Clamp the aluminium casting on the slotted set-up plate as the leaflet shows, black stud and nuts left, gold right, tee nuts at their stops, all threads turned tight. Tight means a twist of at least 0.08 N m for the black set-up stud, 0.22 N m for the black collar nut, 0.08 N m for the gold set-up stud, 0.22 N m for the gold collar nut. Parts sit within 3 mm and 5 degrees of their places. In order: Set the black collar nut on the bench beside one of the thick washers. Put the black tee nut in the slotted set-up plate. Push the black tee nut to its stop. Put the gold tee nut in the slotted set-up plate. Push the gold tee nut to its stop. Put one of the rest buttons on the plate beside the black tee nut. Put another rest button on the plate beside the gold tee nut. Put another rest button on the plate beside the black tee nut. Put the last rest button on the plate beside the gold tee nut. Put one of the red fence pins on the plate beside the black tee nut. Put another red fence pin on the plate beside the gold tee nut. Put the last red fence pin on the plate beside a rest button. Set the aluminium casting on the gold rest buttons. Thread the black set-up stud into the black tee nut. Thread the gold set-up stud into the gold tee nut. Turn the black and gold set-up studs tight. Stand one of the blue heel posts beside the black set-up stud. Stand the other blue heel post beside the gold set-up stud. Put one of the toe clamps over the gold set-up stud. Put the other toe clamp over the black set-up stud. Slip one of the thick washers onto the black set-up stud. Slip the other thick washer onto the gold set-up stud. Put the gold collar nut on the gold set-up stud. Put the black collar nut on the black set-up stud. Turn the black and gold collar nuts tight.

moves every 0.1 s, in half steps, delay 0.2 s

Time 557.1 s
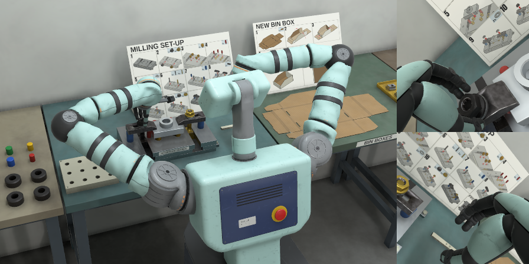C537 R538733608500600501475499597038t513514604i521564605m505565605e620682589 L463752599501600500553500415038t512486605i520435605m506435605e421705526

R573502485498510498500 Lt500495500i500505500m500505500
R550500490500508498500 Lt500495500i500505500m500505500
R524498493 Li500503500m500501500
Lt500495500i500499500
Lt500494498i499504499m500504498
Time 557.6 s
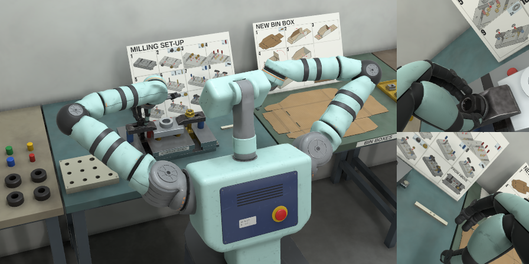C537 R560734604500600501484499599038t513514604i520564605m505565605e639691583 L463751599500600500564500423026t513479605i520441605m506441606e423703528

Lt501485496i499509498m499510497
R502498498 Lt502476491i498514496m499515495
Lt502475490i498514496m499515494
L500498496500506500500t503474490i498514496m499516494
L500498496500518500500
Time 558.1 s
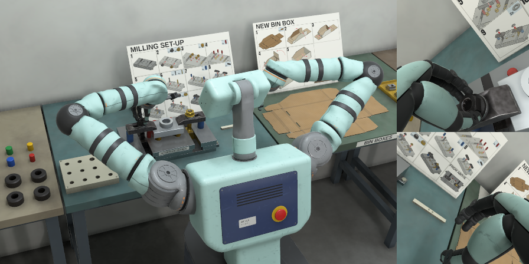C537 R561734604500600500485500599038t513514604i521564605m505565605e640691582 L463751599500600500564500423022t513477604i520443605m505441606e423703528

L500500496500526500500
L500500496500528500500t502475490
L500500498500528500500
L500500498498528500500t499475490m501515494
L500500498498528498500
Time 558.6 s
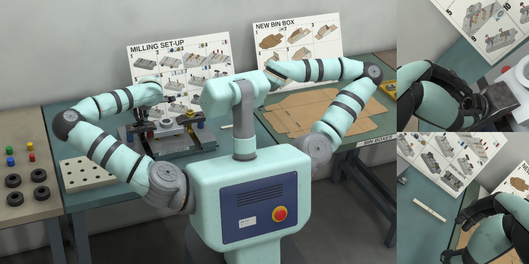C537 R561734604500600500485500599038t513514604i520564605m505565605e640691582 L463751599500600501548501412021t516476604i520442605m504442606e420706525

L498500498500528498500t496476491
L498500498500522500500
hold
Lt495475490
hold
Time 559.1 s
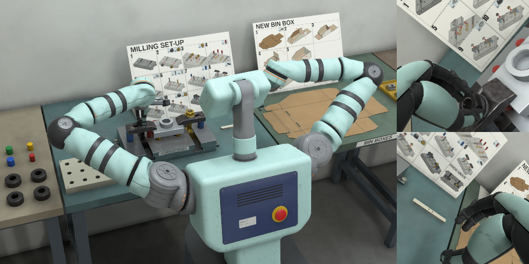C537 R561734604500600500485500599038t513514604i521564605m505565605e640691582 L463751599500600500527500404021t517476604i520444605m504442606e418709521

hold
Lt496487496i499507498m501508497
Lt501500500i500501500m500501500
Lt500501500i500499500m500499500
Lt500501500i500498500m499498500
Lt499502500i500498500m500497500
Lt499502500i500497500m500496500
Lt497508500i499492500m500494500
Lt496509500i499492500m501496500
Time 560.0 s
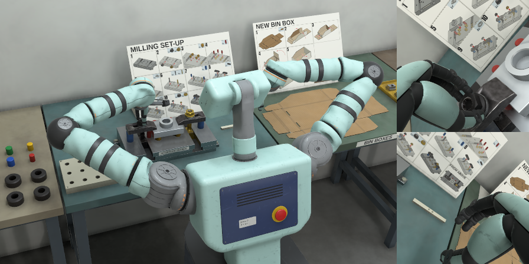C537 R561734604500600500485500599038t513514604i520564605m505565605e640691583 L462752599500600500527500404026t518479605i520441605m504439606e417709521

Lt495509500i500496500
Lt497502500
Li500502500
Lt500498500
Li500501500
Lt500499500
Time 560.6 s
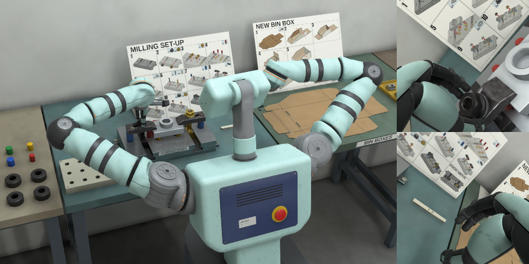C537 R561734604500600500485500599038t513514604i521564605m505565605e640691582 L462752599500600500527500404039t513487605i520435606m505435606e417709521

hold
hold
hold
L498498500
L496500500
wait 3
L502496498500484500500e508488512
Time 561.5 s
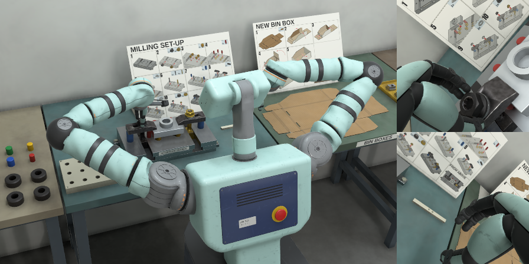C537 R561734604500600500485500599038t513514604i521564605m505565605e640691582 L462752599500600500527500404038t513486605i520435606m505435606e417710521

L502496498500468500500
L504494500500462500500
L504494500500464500500t500497500i500503500m500504500
L502494498500478500500t500495500i500505500m500506500
Lt500495500i500506500m500506500
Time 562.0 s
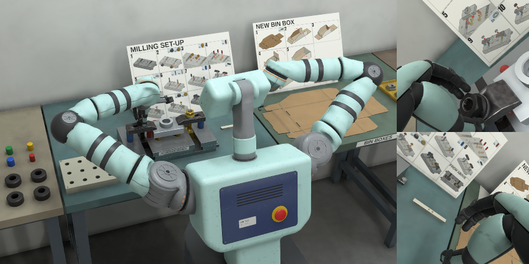C537 R561734604500600500485500599038t513514604i521564605m505565605e640691582 L462752599500600500548500412038t513486605i520435606m505435606e420706524

L500498498500498500500t500495500i500506500m500506499
Lt500495500i500506500m500506500
Lt500498500i500506500m500506500
Lt500501500i500506500m500503500
Lt500494499i499503499m500503499
